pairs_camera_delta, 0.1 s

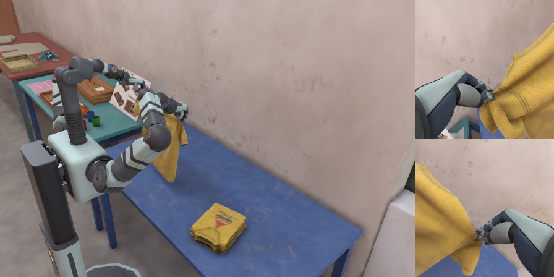R -125 -91 1519, 2 66 75, 71 -54 45, 0, tips 9 36 105, 18 40 105, 1 43 107, -11 38 102. L -326 -219 1727, 29 83 48, -77 50 -39, 0, tips 15 -36 104, 19 -45 106, 4 -39 105, -10 -38 102. Base. Camera 1151, 2 -86 -51

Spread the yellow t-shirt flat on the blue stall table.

R: position x=+0 y=+0 z=+0 thumb thumb_x=+6 thumb_y=+23 thumb_z=-10 index index_x=-2 index_y=-13 index_z=-6 middle middle_x=+3 middle_y=-10 middle_z=-5 ring ring_x=+0 ring_y=+0 ring_z=+0 | L: position x=+0 y=+0 z=+0 rotation rx=+0.0 ry=+0.0 rz=+0.1 thumb thumb_x=+4 thumb_y=-39 thumb_z=-28 index index_x=-4 index_y=+27 index_z=-15 middle middle_x=+1 middle_y=+12 middle_z=-8 ring ring_x=+0 ring_y=+0 ring_z=+0 | base forward=+0 left=+0 turn_left=+0.0
